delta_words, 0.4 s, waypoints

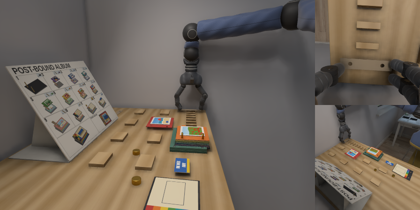R 166 264 1076, 0 100 0, -99 0 14, 83, tips 0 -54 176, 15 52 178, -15 52 178. Base. Camera 295, 0 23 97, 100 1 0

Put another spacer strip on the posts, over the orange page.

R down 2 tipaway 0 close 10t500505500i500496500m500495500 B500500500
